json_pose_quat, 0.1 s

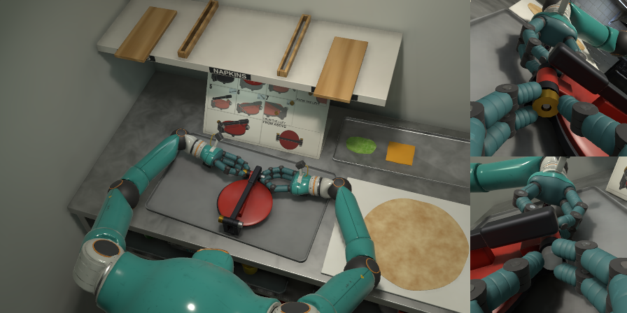R 556 6 44, -2 99 -15, 97 -2 -23, 7, tips 0 -12 145, 12 11 146, -12 12 146. L 559 86 45, -14 -97 -20, -84 1 55, 14, tips 0 16 145, 12 -14 146, -12 -16 146. Base. Camera -347 -330 1374, 56 27 -78, 35 -93 -7
{"right": {"position": [0.556, 0.006, 0.044], "rotation": [0.517, -0.591, -0.473, -0.399], "gripper": 0.007, "thumb": [0.000, -0.012, 0.145], "index": [0.012, 0.011, 0.146], "middle": [-0.012, 0.012, 0.146]}, "left": {"position": [0.559, 0.086, 0.045], "rotation": [0.580, 0.656, -0.410, 0.257], "gripper": 0.014, "thumb": [0.000, 0.016, 0.145], "index": [0.012, -0.014, 0.146], "middle": [-0.012, -0.016, 0.146]}, "base": [0.000, 0.000, 0.000]}

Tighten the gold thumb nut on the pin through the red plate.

{"right": {"rotation": [0.518, -0.591, -0.473, -0.398], "gripper": 0.000, "thumb": [0.000, 0.004, 0.137], "index": [0.012, -0.001, 0.141], "middle": [-0.012, -0.002, 0.140]}, "left": {"position": [0.559, 0.086, 0.044], "rotation": [0.561, 0.643, -0.436, 0.286], "gripper": 0.000, "thumb": [0.000, -0.006, 0.134], "index": [0.012, 0.001, 0.140], "middle": [-0.012, 0.000, 0.140]}}
